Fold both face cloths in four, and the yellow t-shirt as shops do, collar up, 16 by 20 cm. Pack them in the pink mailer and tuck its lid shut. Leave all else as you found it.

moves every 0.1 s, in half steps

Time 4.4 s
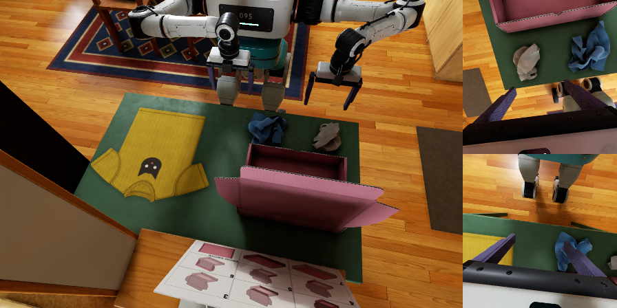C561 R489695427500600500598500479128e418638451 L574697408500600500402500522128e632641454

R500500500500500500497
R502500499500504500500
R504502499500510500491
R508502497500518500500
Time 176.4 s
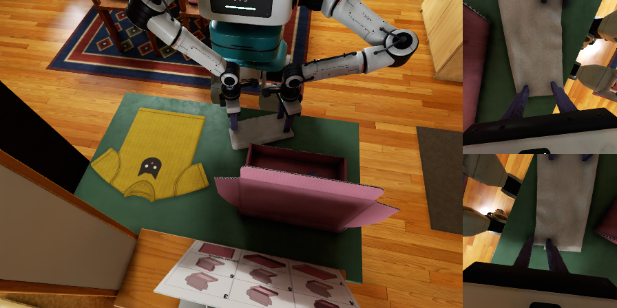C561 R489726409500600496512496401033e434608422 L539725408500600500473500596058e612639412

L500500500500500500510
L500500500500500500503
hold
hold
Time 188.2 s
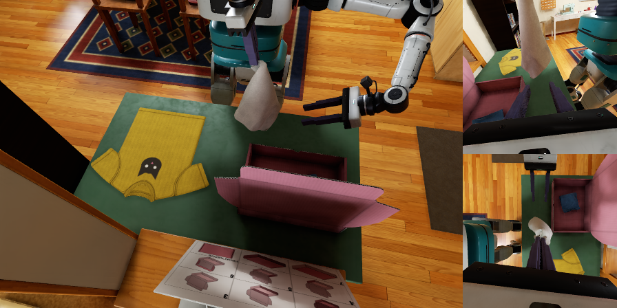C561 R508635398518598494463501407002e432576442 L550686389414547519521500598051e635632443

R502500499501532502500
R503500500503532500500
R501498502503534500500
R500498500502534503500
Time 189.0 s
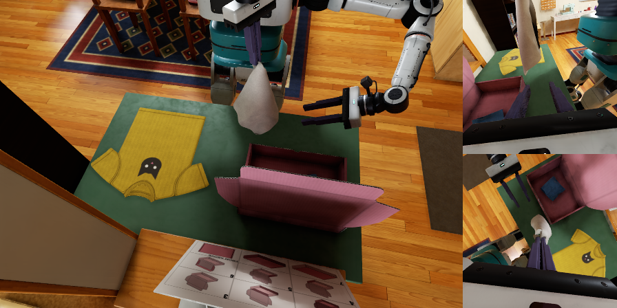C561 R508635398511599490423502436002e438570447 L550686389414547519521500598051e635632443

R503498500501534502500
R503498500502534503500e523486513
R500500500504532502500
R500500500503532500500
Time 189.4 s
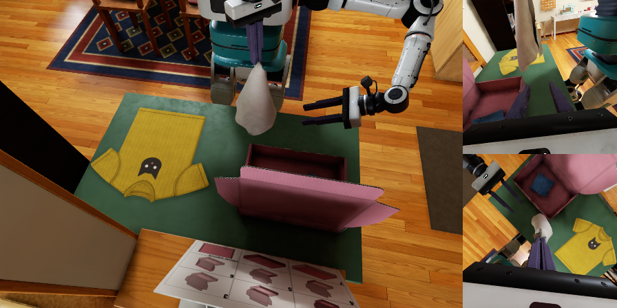C561 R508635398507599489410502457002e442568449 L550686389414547519521500598051e635632443

R502498499501532502500
R503498500501532502500
R500500500502534503500
R500498500502534503500
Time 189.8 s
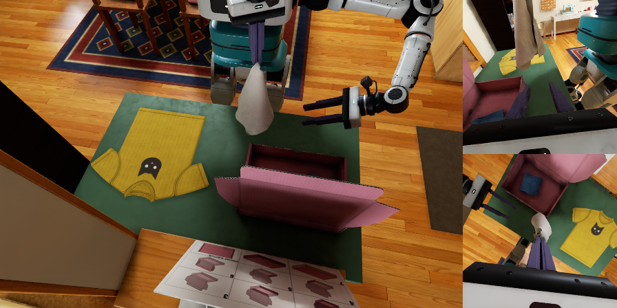C561 R509635398503599489402501481002e446567450 L550686389414547519521500598051e635632443

R502498499501532502500
R502500499501532502500e523496510
R501498502503532500500
R501498502503532500500
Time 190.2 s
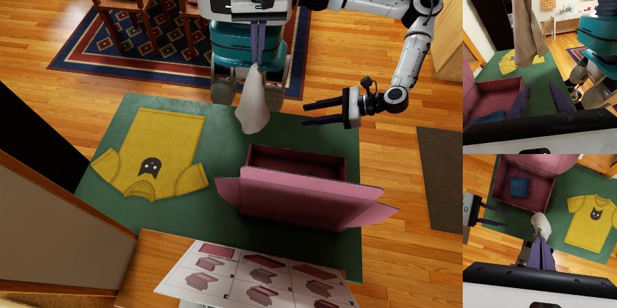C561 R509634398500600491400500506002e451566452 L550686389414547519521500598051e635632443

R500498500502534499500
R502500499502534499500
R502500499502532499500
R502500499502532499500e502506493
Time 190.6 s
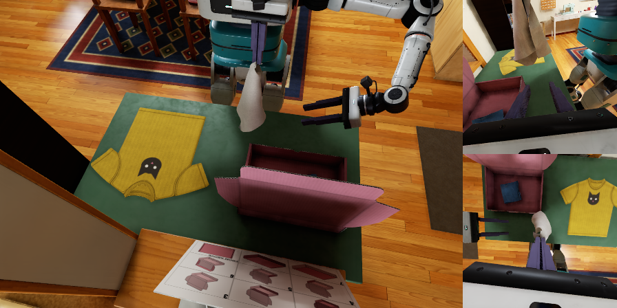C561 R509634398498600493405501531002e454566453 L550686389414547519521500598051e635632443

R500498500502534499500
R500498500503534498500
R503498500502532499500e503504495
R502500499502532499500
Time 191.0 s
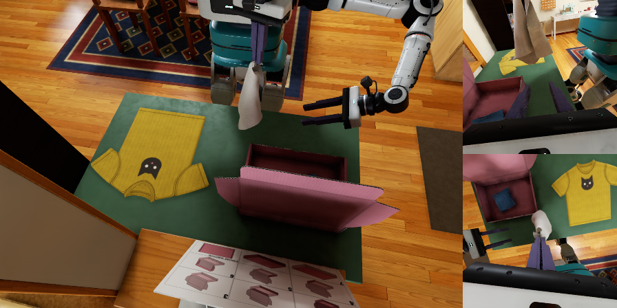C561 R510634398498600494416501554002e455567452 L550686389414547519521500598051e635632443

R500500500502532499500e501504494
R500498500502532499500
R500498500502534499500
R502500499502534499500e502502496
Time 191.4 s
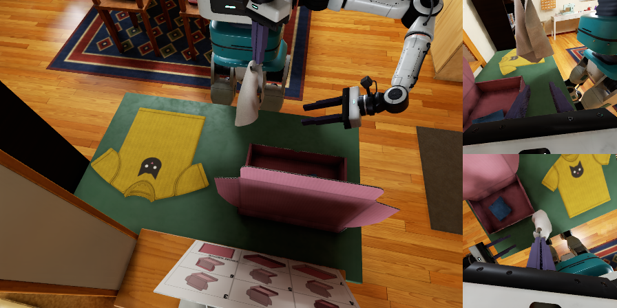C561 R510634398498600496432501573002e455567451 L550686389414547519521500598051e635632443

R502500499502532499500
R500498500503532498500e499504496
R500498500502532499500
R501498502502534499500
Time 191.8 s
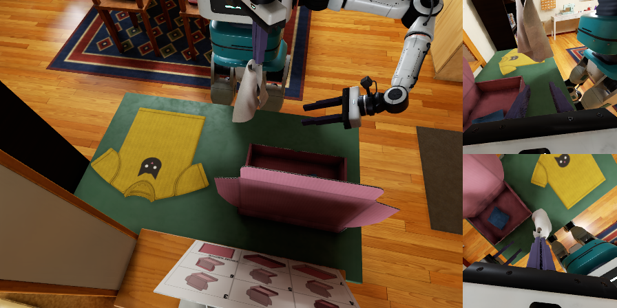C561 R510633398498600498452501588002e456568450 L550686389414547519521500598051e635632443

R503500500502534499500e499504496
R502500499502530499500
R500500500502526499500e495504494
R500498500502518499500
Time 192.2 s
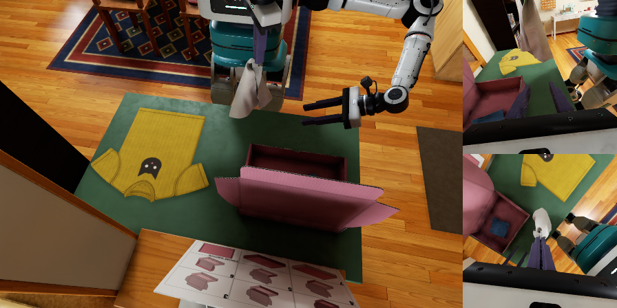C561 R510633398499600500473500596002e456568449 L550686389414547519521500598051e635632443

R500500500502512499500
hold
hold
hold
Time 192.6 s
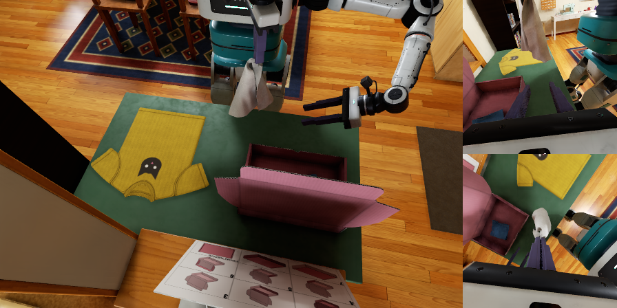C561 R510633398500600500478500598002e455569449 L550686389414547519521500598051e635632443

hold
hold
hold
hold
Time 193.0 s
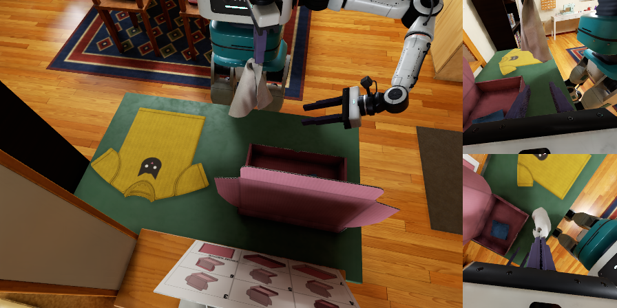C561 R510633398500600500478500598002e455569449 L550686389414547519521500598051e635632443

hold
hold
hold
hold
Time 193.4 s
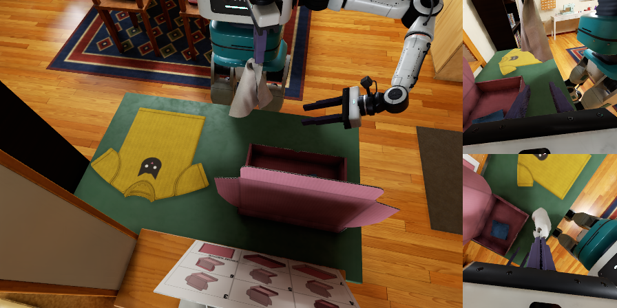C561 R510633398500600500478500598002e455569449 L550686389414547519521500598051e635632443

hold
R500498500500496500500 L498500501
R500498500500490500500
R502500499500480500500 L498500501
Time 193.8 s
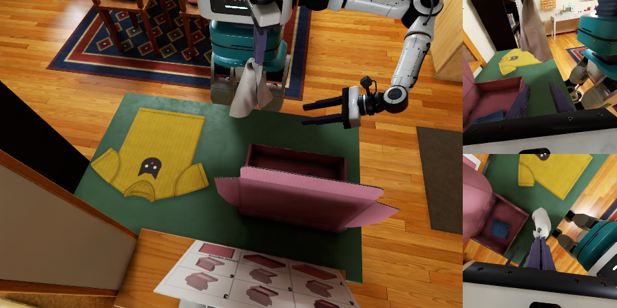C561 R510633398500600500476500597002e455569449 L549686389414547519521500598051e635632443

R502500499500474500500 L497500500
R502500499500472500500 L497500500500500503500
R500500500500470500500 L496500501
R499500498500470500500
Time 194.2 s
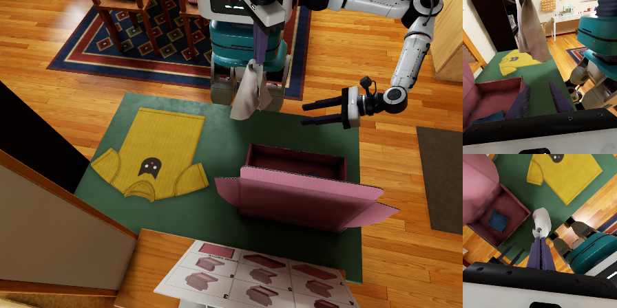C561 R510633398500600500455500589002e454570447 L549686390413546519521500598051e635632443

R499500498500470500500 L496498501
R502500499500470500500 L496498501501500502500
R502500499500470500500
R502500499500470500500 L498500501
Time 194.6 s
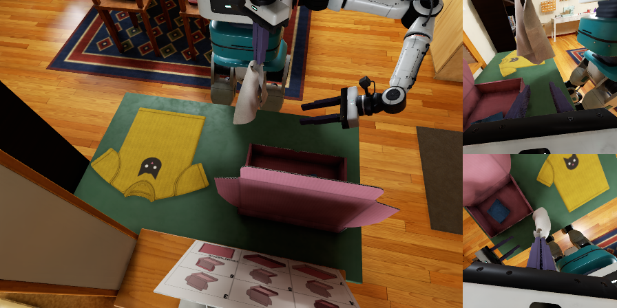C561 R511633397500600500436500577002e453571445 L548686390413545519521500598051e635632443

R500500500500470500500 L497500500
R500500500500470500500 L496500501501500502500
R502500499500472500500
R502500499500472500500 L497500500
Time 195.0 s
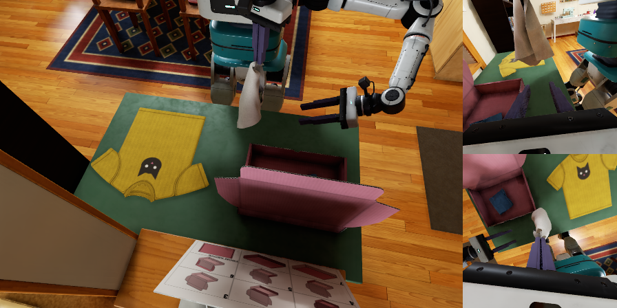C561 R511633397500600500420500560002e452572444 L547686390413545519521499598051e634632442

R502500499500470500500 L497498500498500501500
R500500497500470500500 L496498501
R500500497500470500500 L497500500500500503500
R500500500500470500500 L497500500
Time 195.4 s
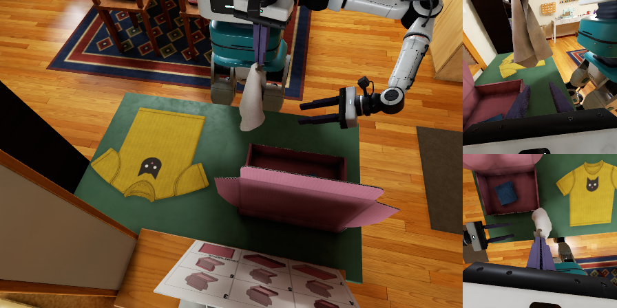C561 R511633397500600500409500541002e452574442 L547686390412544519521500598051e634632442

R500498500500470500500 L496500501
R502498499500470500500
R500500497500472500500 L497498500501500502500
R502502499500474500500e499502498 L497498500
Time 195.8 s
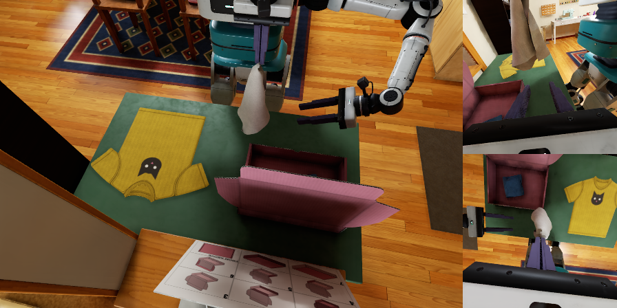C561 R511633396500600500402500519002e451575441 L546686390412543519521500598051e634632442

R500500500500476500500
R500498500500482500500 L498500501
R500500500500488500500
hold
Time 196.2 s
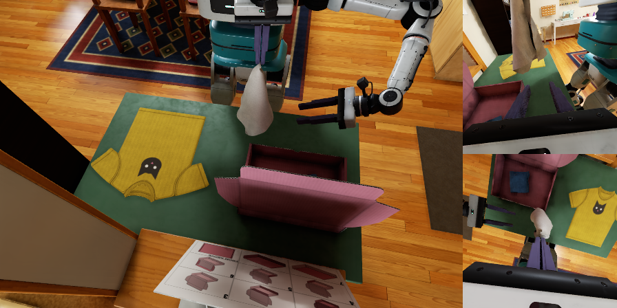C561 R511633396500600500400500505002e451575441 L545686390412543519521500598051e634632442

R500500500
hold
hold
hold
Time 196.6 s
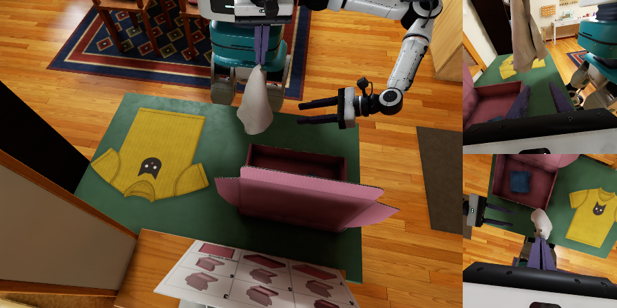C561 R511633396500600500400500505002e451576441 L545686390412543519521500598051e634632442

hold
hold
hold
hold
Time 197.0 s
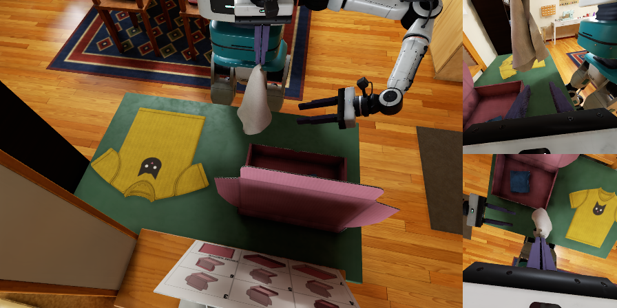C561 R511633396500600500400500505002e451576441 L545686390412543519521500598051e634632442

hold
hold
hold
hold
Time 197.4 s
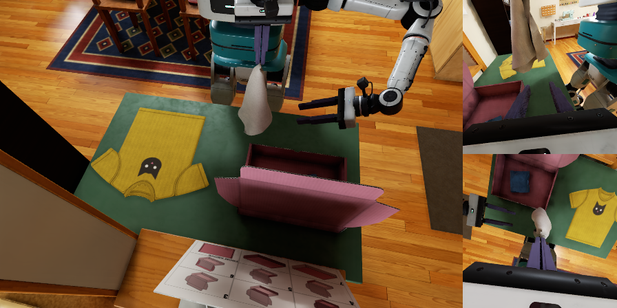C561 R511633396500600500400500505002e451576441 L545686390412543519521500598051e634632442

hold
hold
hold
hold
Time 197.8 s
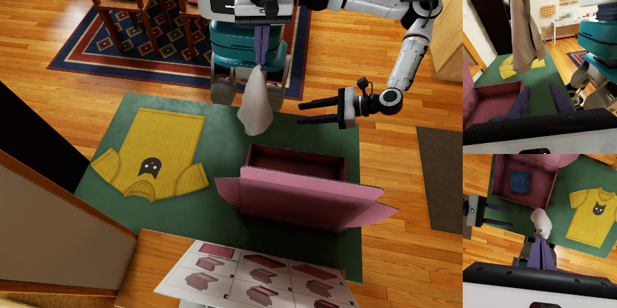C561 R511633396500600500400500505002e451576441 L545686390412543519521500598051e634632442

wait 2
R500500500500496500500 L496500501500500503500
R500500500500490500500 L490498503501500504497
R500500500502484499500 L485496507502500506500
R500500500502480499500 L481494508502500509500
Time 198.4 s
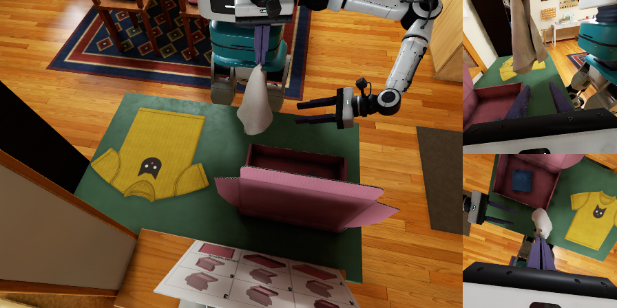C561 R511633396500600500400500498002e451576440 L544685391410540520521500598051e634633441

R500500500500480500500 L479494506502500509500
R500500500500478500500 L479496506502500509497
R500500500500478500500 L478494507502500509500
R500500500500478500500 L478494507502500509500
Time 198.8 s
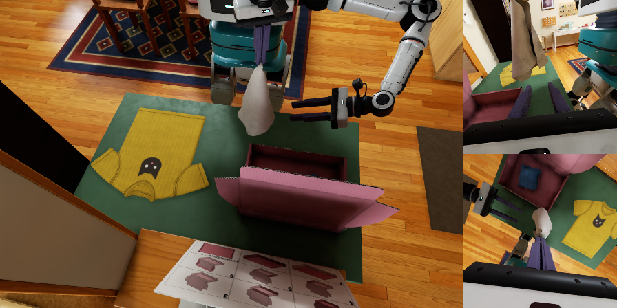C561 R511633396500600501401500483002e450577439 L539684392408534520521500598044e634633440

R500500500500478500500 L478494507502500509500
R500500500500478500500 L478494507502500509500e496516498
R500500500500478500500 L478496507502500509500e497522500
R500500500500478500500 L481496508503500510496e497522500
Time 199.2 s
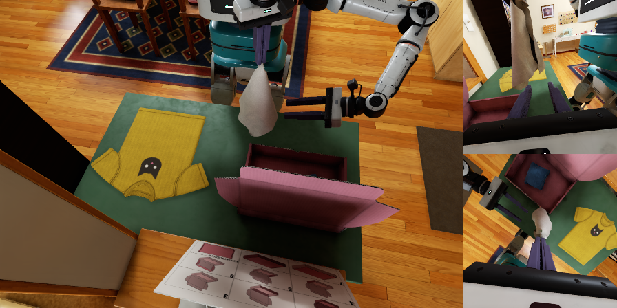C561 R511633396500600500406500465002e450578438 L534683394406527521522500598044e633636440

R500500500500478500500 L479494506503500510500e496524498
R500500500500480500500 L478494507502500509494e498526504
R500500500500480500500 L478494507502500509500e497524502
R500500500500478500500 L479494506502500509500e497524502
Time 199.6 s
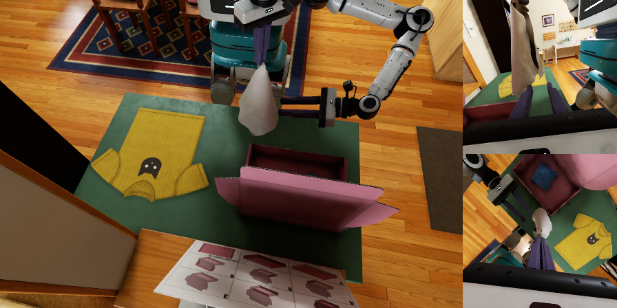C561 R511633396500600501413500451002e450579438 L529681396404520521522500598038e632642440

R500500500500478500500 L479494506502500509500e496524501
R500500500500478500500 L479494506502500509500e496522501
R500500500500480500500 L479494506502500509500e496520501
R500500500500482500500 L484496505502500509497e497518502
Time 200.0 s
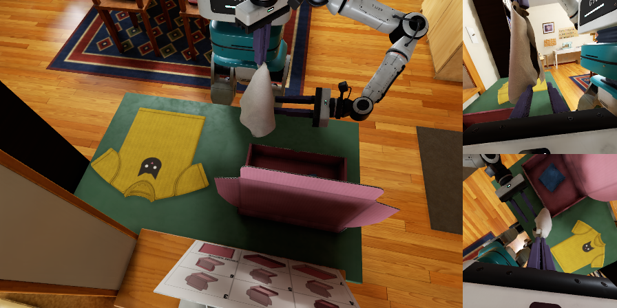C561 R511633396500600500422500437002e450580437 L525680397403513522522500598038e631647440

R500500500500488500500 L488498504e498516504
R500500500500492500500 L492498503500500503500e498508501
hold
hold
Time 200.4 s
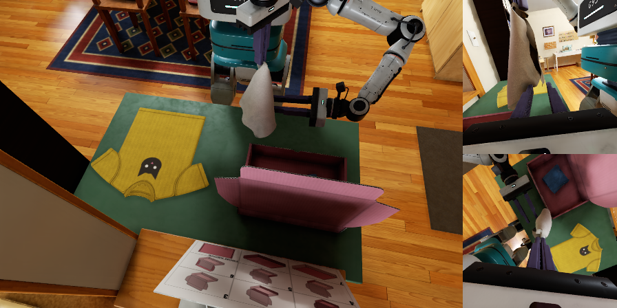C561 R511633396500600500427500432002e449580437 L523680398403510522522500598035e631649440

hold
hold
hold
hold
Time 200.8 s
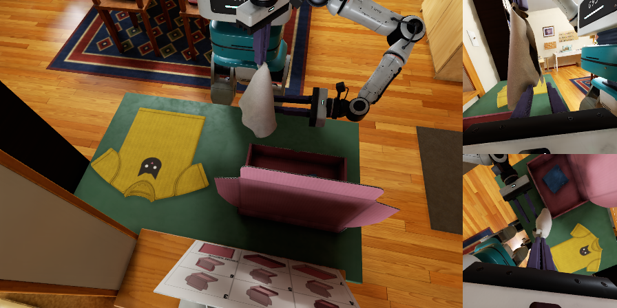C561 R511633396500600501427500432002e449580437 L523680398403510522522500598035e631649440

hold
hold
hold
hold
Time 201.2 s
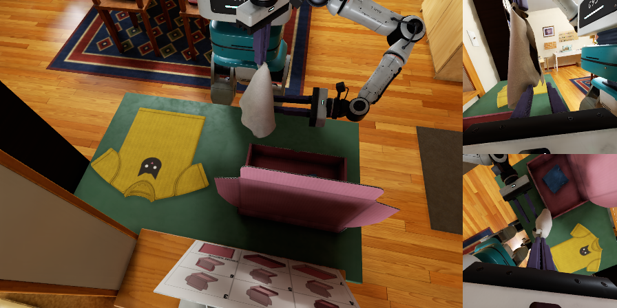C561 R511633396500600501426500432002e449580437 L523680398403510522522500598035e631649440

hold
hold
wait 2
L494502502501498502500
L489504506501496504497
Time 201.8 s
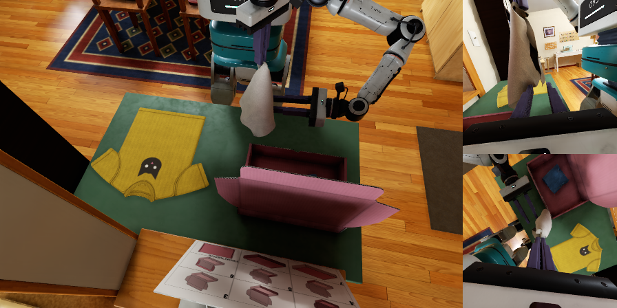C561 R511633396500600501426500432002e449580437 L522680398403510521521500598035e631649440

L483504511502496506500e499516508
L476506514502496506500e497526512
L472506512501496504500e495530509
L472504510501498504500e492530506
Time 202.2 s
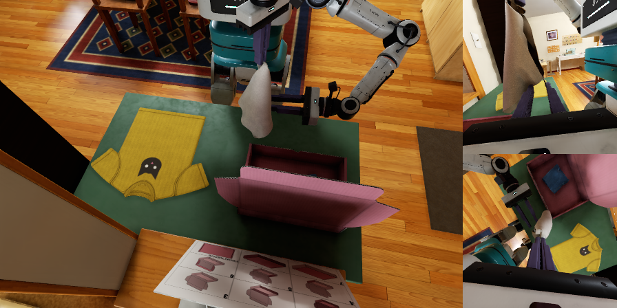C561 R511633396500600501426500432002e449580437 L517681401402505518518500598032e630653442

L471502508e490530503
L469502506e490528503
L471502505e488528502
L474500506500500500497e491522502
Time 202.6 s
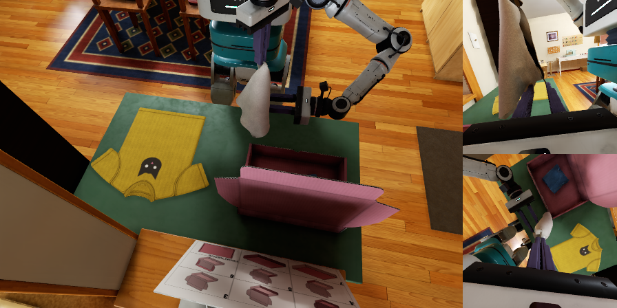C561 R511633396500600500427500432002e450580437 L510682402402505518518500598032e628660442

L482500504500498500496e494514502
L490500503500500500509e495512504
L494500502500500500500e497508502
L497500500
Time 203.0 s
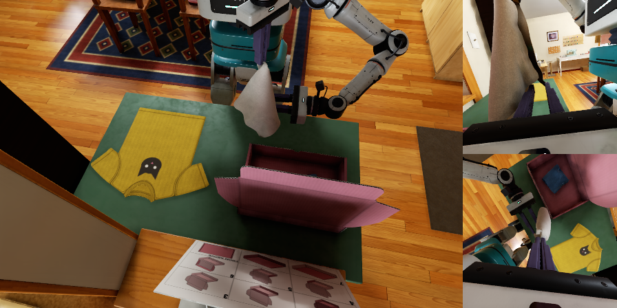C561 R511633396500600501426500432002e449580437 L508682403402505518518500598028e626663443

hold
hold
hold
hold
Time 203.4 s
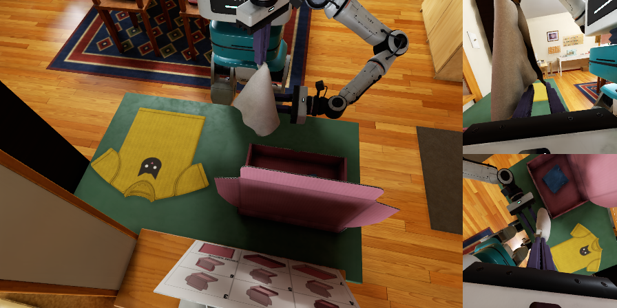C561 R511633396500600501426500432002e449580437 L508682402402505518518500598031e626663443

hold
hold
hold
L500500500500500500491
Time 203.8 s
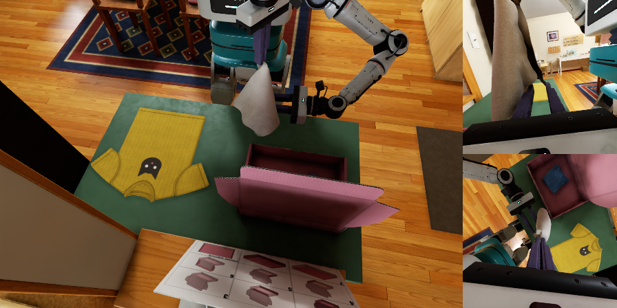C561 R511633396500600501426500432002e449580437 L508682402402505518518500598031e626663443

hold
hold
hold
hold
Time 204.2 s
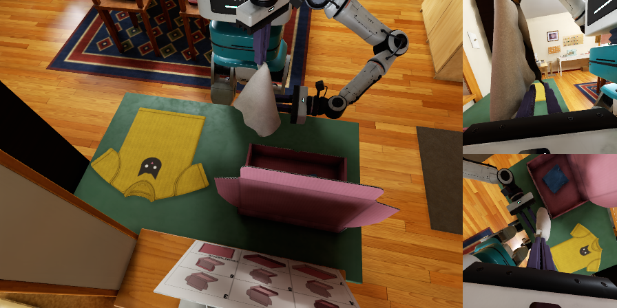C561 R511633396500600501426500432002e449580437 L508682402402505518518500598022e626663443

hold
L500500500500500500491
hold
hold
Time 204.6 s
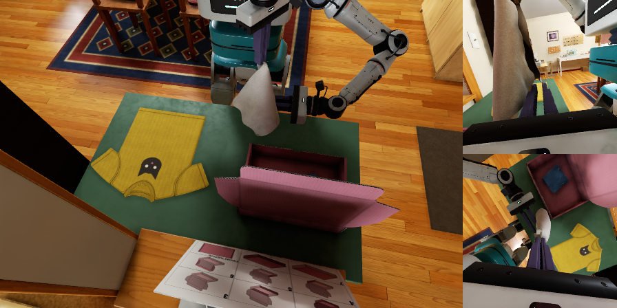C561 R511633396500600501426500432002e449580437 L508682402402505518518500598013e626663443

hold
L500500500500500500493
L500500500500500500493
L500500500500500500495
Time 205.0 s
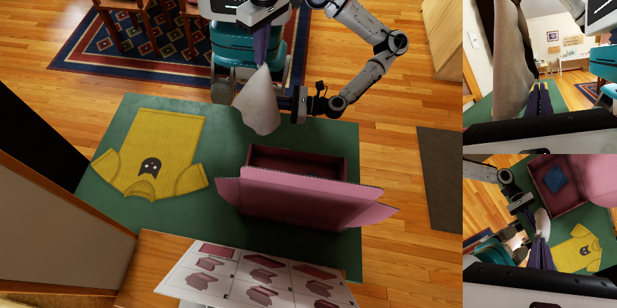C561 R511633396500600501426500432002e449580437 L508682402402505518518500598000e626663443

hold
hold
hold
hold
